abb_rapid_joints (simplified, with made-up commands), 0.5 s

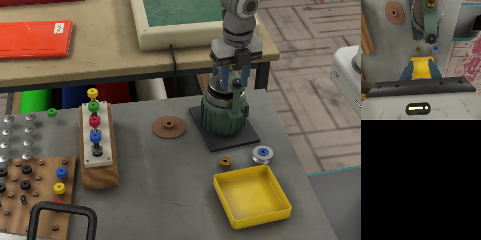R joints -18 24 95 0 60 103, 573 172 255, 0 1 -100, -100 -9 0, 40. Torso joints 488. Base. Camera 920 1184 1020, -16 -75 -64, -98 21 0
MoveAbsJ [-18.4,24.3,95.1,0.4,60.4,103.0], v10, fine, tool0;
g_MoveTo 39.8;
Set_torso [488.3];
Set_base [0.0,0.0,0.0];

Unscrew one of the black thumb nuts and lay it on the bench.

MoveAbsJ [-13.1,19.3,104.1,0.5,56.3,146.7], v150, fine, tool0;
Set_base [0.1,0.0,0.0];
